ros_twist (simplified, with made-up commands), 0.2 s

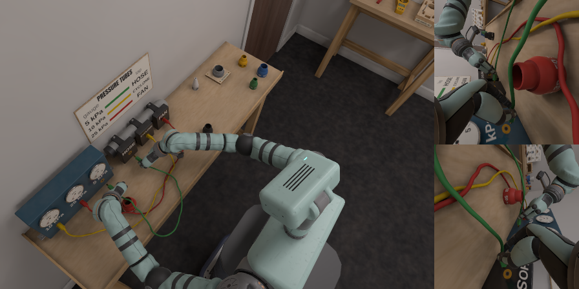R 649 0 48, 60 -2 -80, 2 100 -1, 0, tips 13 33 104, 13 48 105, 6 38 53. L 649 161 50, 59 2 -81, -4 100 0, 0, tips 12 -31 104, 14 -45 105, 6 -37 53. Base. Camera 144 352 1214, 23 -45 -86, -81 -57 9

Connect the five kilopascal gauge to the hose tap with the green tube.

right_twist: {linear: {x: 0.011, y: 0.002, z: 0.001}, angular: {x: 0.03, y: -0.06, z: 0.00}}
right_gripper: {position: 0.000}
right_thumb: {thumb_x: 0.000, thumb_y: 0.000, thumb_z: 0.000}
right_index: {index_x: 0.000, index_y: 0.000, index_z: 0.000}
right_middle: {middle_x: 0.000, middle_y: 0.000, middle_z: 0.000}
left_twist: {linear: {x: 0.009, y: -0.002, z: -0.004}, angular: {x: 0.00, y: -0.25, z: -0.01}}
left_gripper: {position: 0.000}
left_thumb: {thumb_x: 0.000, thumb_y: 0.000, thumb_z: 0.000}
left_index: {index_x: 0.000, index_y: 0.000, index_z: 0.000}
left_middle: {middle_x: 0.000, middle_y: 0.000, middle_z: 0.000}
cmd_vel: {linear: {x: 0.000, y: 0.000}, angular: {z: 0.00}}
